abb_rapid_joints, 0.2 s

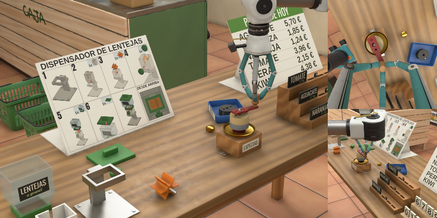R joints 96 45 -85 102 -88 95 -65, 509 -144 153, 0 0 -100, 51 -86 0, 15, tips 0 -13 197, 12 8 198, -12 8 199. Torso joints 293. Camera -355 1088 818, 65 -63 -43, -71 -71 -3
MoveAbsJ [96.2,45.4,-85.3,101.6,-87.9,95.5,-64.6], vmax, fine, tool0;
g_MoveTo 15.5;
Set_thumb [0.0,-13.2,197.1];
Set_index [11.7,8.1,198.3];
Set_middle [-12.5,8.4,198.7];
Set_torso [292.9];

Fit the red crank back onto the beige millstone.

MoveAbsJ [96.4,45.2,-85.2,101.4,-87.8,95.7,-64.6], vmax, fine, tool0;
g_MoveTo 15.0;
Set_thumb [0.0,-14.2,197.1];
Set_index [12.7,8.2,198.3];
Set_middle [-13.5,8.5,198.7];
